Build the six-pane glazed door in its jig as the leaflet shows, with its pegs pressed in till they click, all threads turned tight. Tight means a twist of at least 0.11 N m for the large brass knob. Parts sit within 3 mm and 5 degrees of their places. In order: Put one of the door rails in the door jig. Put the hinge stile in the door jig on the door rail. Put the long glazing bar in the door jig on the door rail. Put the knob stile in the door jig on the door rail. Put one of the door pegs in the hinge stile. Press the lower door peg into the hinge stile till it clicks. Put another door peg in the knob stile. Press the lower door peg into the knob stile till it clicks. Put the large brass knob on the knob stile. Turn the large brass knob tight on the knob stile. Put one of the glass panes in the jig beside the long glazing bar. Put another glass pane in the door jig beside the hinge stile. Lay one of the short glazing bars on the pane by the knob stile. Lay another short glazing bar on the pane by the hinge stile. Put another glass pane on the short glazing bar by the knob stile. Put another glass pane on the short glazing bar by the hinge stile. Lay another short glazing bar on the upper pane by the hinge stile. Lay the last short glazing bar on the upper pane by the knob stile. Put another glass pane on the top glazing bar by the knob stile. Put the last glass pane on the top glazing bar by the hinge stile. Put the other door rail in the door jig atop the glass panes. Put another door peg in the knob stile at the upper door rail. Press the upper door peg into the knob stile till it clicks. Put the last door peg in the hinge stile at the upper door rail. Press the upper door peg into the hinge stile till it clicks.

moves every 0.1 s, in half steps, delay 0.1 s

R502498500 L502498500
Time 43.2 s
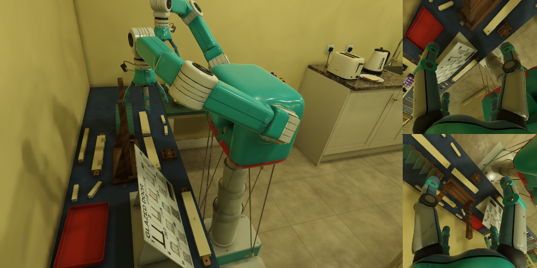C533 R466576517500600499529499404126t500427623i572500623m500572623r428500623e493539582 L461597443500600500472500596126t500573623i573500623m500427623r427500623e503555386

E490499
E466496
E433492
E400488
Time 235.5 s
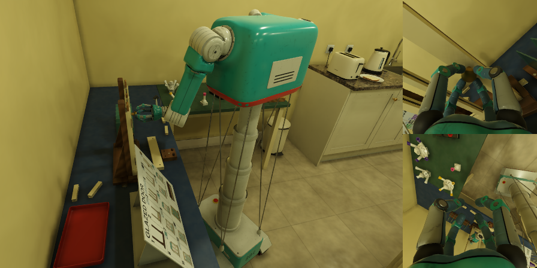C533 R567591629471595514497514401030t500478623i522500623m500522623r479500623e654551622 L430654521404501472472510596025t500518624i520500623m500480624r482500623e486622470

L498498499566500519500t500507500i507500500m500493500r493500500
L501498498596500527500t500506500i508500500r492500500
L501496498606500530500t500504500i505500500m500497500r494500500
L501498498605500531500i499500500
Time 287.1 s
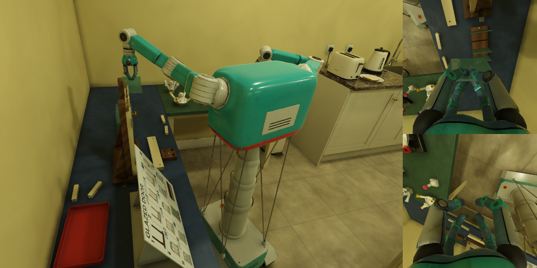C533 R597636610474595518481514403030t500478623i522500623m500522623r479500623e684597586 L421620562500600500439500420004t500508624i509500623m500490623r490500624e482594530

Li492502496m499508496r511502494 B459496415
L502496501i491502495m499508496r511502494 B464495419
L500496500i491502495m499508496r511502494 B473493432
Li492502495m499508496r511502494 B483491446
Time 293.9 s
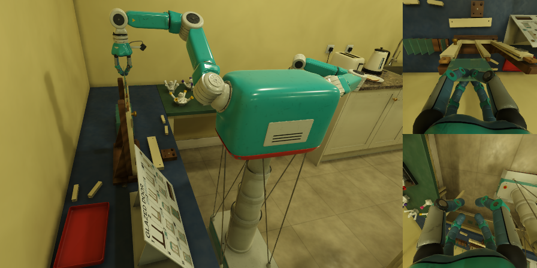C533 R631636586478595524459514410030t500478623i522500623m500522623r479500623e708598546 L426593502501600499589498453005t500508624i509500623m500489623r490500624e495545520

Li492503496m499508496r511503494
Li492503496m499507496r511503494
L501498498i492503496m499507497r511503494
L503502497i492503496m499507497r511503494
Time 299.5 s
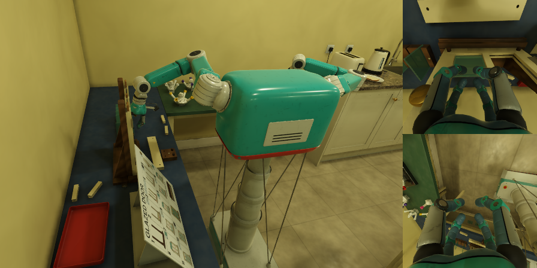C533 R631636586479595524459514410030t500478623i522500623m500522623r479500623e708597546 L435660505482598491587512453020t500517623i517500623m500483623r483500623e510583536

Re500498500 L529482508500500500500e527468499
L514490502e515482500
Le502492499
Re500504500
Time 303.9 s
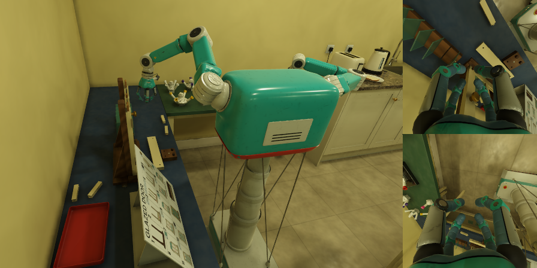C533 R630636588478595524459514410030t500478623i522500623m500522623r479500623e707597550 L438645547491600497595509529026t500520623i519500623m500480623r480500623e505560534

B551500500
B549500500
B544500500
B531500500
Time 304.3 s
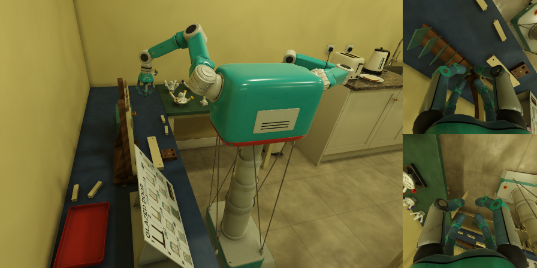C533 R624636611479595524459513410030t500478623i522500623m500522623r479500623e701597573 L431646571491600497595509529026t500520623i519500623m500480623r480500623e499560558

B516500500
hold
hold
hold
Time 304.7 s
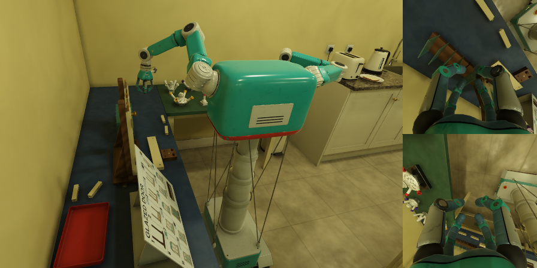C533 R622636617478595524459513410030t500478623i522500623m500522623r479500623e700597577 L430646576491600497595509529026t500520623i519500623m500480623r480500623e498560562

hold
hold
hold
hold
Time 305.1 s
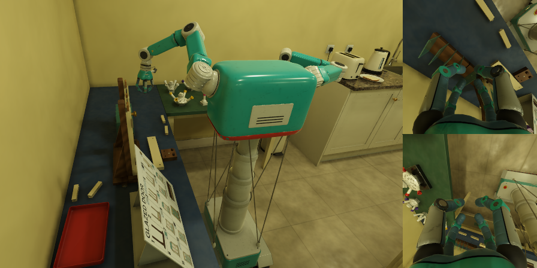C533 R622636617479595524459513410030t500478623i522500623m500522623r479500623e700597577 L430646577491600497595509529026t500520623i519500623m500480623r480500623e497560562

hold
hold
hold
Le512518508
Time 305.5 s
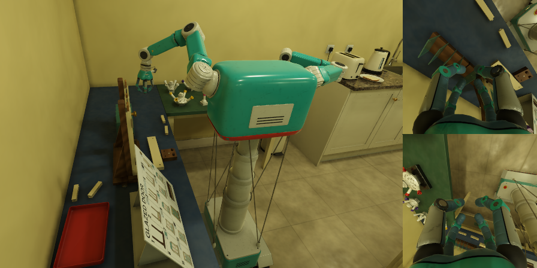C533 R622636617478595524459514410030t500478623i522500623m500522623r479500623e700597577 L430646576491600497595509529026t500520623i519500623m500480623r480500623e498560562

Le522542517
Le524554519
L502498499e524558517
Le521558514
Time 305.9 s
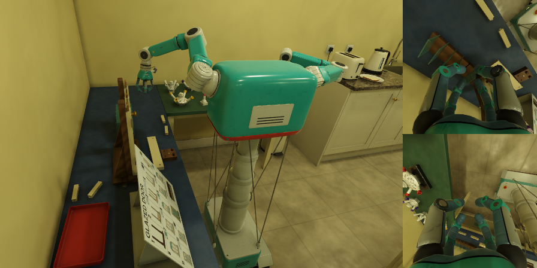C533 R622636617478595524459514410030t500478623i522500623m500522623r479500623e700597577 L430646576491600497595509529026t500520623i519500623m500480623r480500623e503570565

L502498499e518556511
Le509538507
hold
hold
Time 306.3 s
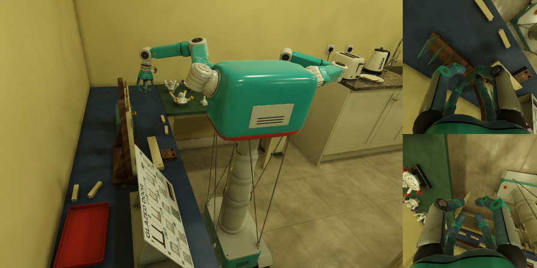C533 R622636617478595524459514410030t500478623i522500623m500522623r479500623e700597577 L430646576491600497595509529026t500520623i519500623m500480623r480500623e505578567

hold
hold
L499498498501496496500
L497500495500490492500
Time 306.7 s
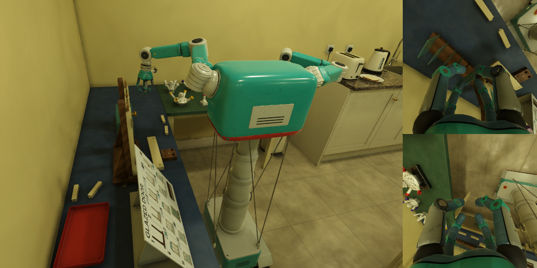C533 R622636617478595524459514410030t500478623i522500623m500522623r479500623e700597577 L430646576491600497595509529026t500520623i519500623m500480623r480500623e505578567

L491508489499484487500
L483514481500478485500
L474524468502472486500
L467534455500468485500
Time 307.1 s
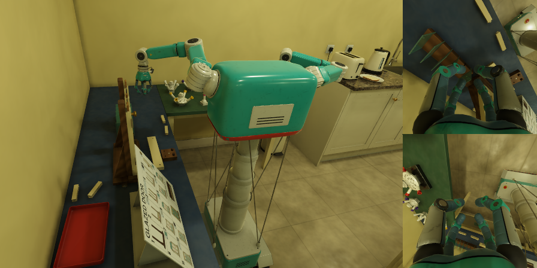C533 R622636617478595524459514410030t500478623i522500623m500522623r479500623e700597577 L427648573501600497590500543026t500520623i519500623m500480623r480500623e496579566

L462542444500466485500
L460546433499466489500
L459544422500464494500
L460538414499464498500e441516481
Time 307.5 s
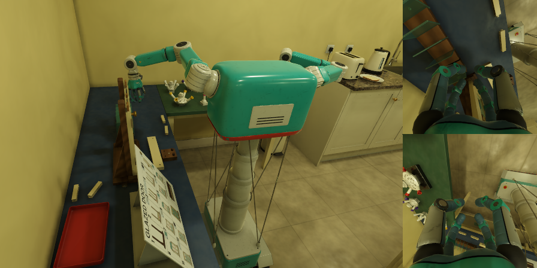C533 R622636617478595524459514410030t500478623i522500623m500522623r479500623e700597577 L420657563511599497579493562026t500520623i519500623m500480623r480500623e485584564

Re500502500 L459532410499466504500e450516480
L458530412500466508500e459524482
L463530425501470513500e467524485
L474530445500474515500
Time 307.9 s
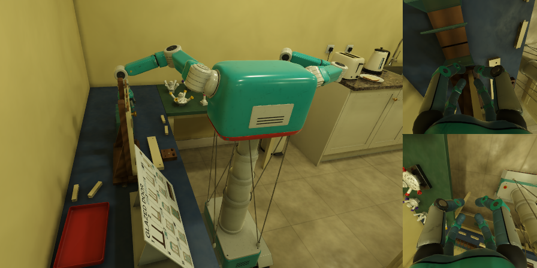C533 R622636617478595524459514410030t500478623i522500623m500522623r479500623e700598577 L410666542509600500557495582026t500520623i519500623m500480623r480500623e472589559

L484526467501482513500
L494520486502488509500
L499510496
L500502500499498502500
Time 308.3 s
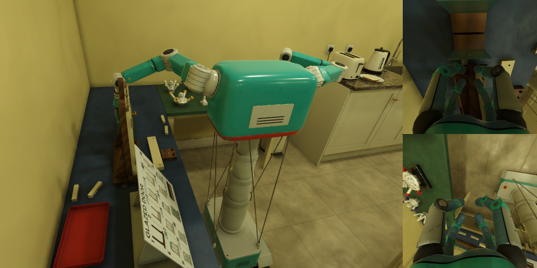C533 R622636617478595524459514410030t500478623i522500623m500522623r479500623e700597577 L407671536501600501547499588026t500520623i519500623m500480623r480500623e471592559

hold
hold
hold
L499508510498500501500
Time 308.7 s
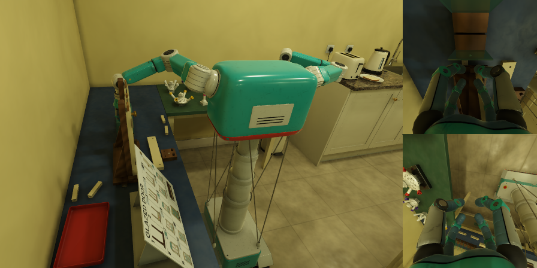C533 R622636617478595524459514410030t500478623i522500623m500522623r479500623e700597577 L407672536500600501546499589026t500520623i519500623m500480623r480500623e471593559

L496520522496500501500
L496532524
L497538518498500499500
L499536510498500499500e505544497
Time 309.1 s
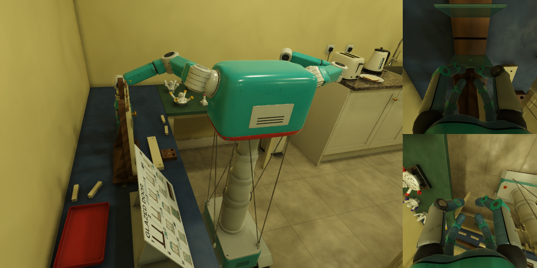C533 R622636617478595524459514410030t500478623i522500623m500522623r479500623e700597577 L406676540500600499547501588026t500520623i519500623m500480623r480500623e472596559

L499530502e505544495
L501518498e503524497
hold
hold
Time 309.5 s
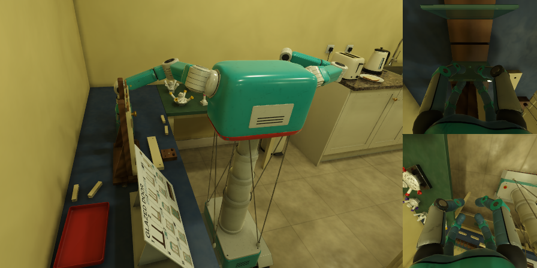C533 R622636617478595524459514410030t500478623i522500623m500522623r479500623e700598577 L406683541500600497546502589026t500520623i519500623m500480623r480500623e472604558

Lt500495500i495500500m500504500r504500500
Li494500500m500505500
Lt500495500m500505500r505500500
Lt500495500i494500500m500506500r505500500
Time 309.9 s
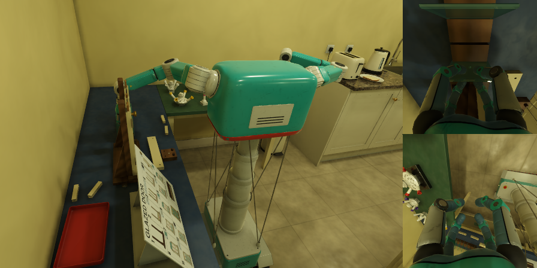C533 R622636617478595524459514410030t500478623i522500623m500522623r479500623e700598577 L406683541500600498547502588019t500516623i516500624m500483623r483500623e472604558

Lt500495500i494500500m500506500r505500500
Lt500495500i494500500m500506500r505500500
Lt500495500i494500500m500506500r505500500
Lt500494500i495500499m500502499r505500500
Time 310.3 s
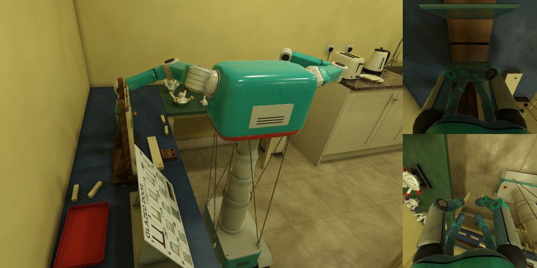C533 R622636617478595524459514410030t500478623i522500623m500522623r479500623e700598577 L406683541500600498547502589008t500511624i510500624m500488624r488500623e472604558

Lt500498499i495500498m500505498r503500499
Lt500495496i490500494m500510494r508500495
L501498498t500495496i489500494m500512494r509500494
L501488498t500494496i490500494m500510494
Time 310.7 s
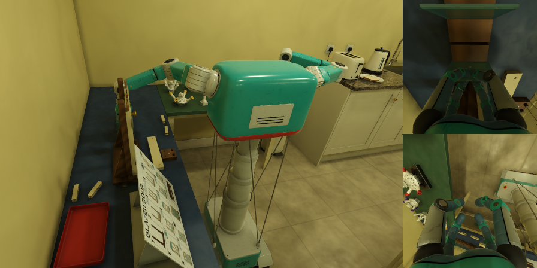C533 R622636617478595524459514410030t500478623i522500623m500522623r479500623e700598577 L406683541500600498546502589006t500509623i508500624m500490624r489500623e472604558

L501474498i491500495
L500462500t500495497m500509495r507500496
L501458498
L501462498
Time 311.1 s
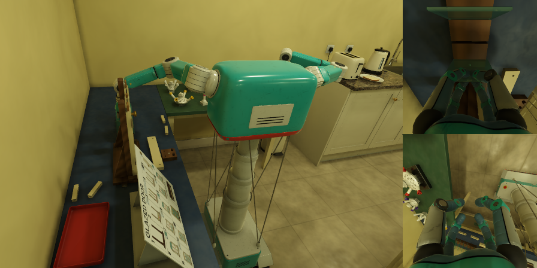C533 R622636617478595524459514410030t500478623i522500623m500522623r479500623e700598577 L406677541500600498547502588005t500509623i508500624m500490623r490500623e473600559

L501470498
L500482500
hold
hold
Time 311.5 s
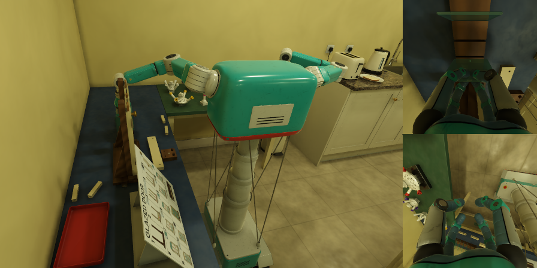C533 R622636617478595524459514410030t500478623i522500623m500522623r479500623e700598577 L406673541500600498547502588005t500509623i508500624m500490623r490500622e473598559

hold
L501490496502506501500
L501482496503514503500
L500474500505522504500
